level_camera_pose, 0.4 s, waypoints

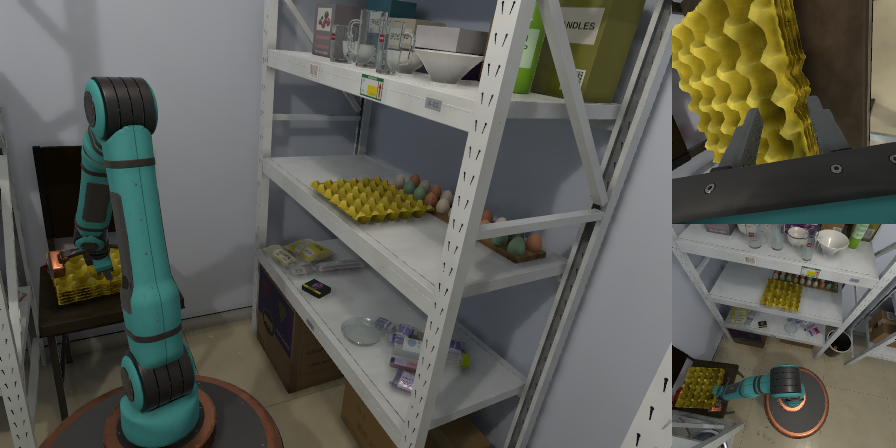R -670 796 1309, -11 84 53, 49 51 -70, 46. Base. Camera 1410, 4 39 92, 99 -10 0
R332699577489584553549551430046 B500500500

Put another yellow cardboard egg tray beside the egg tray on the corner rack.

R329712584487584553551551431046
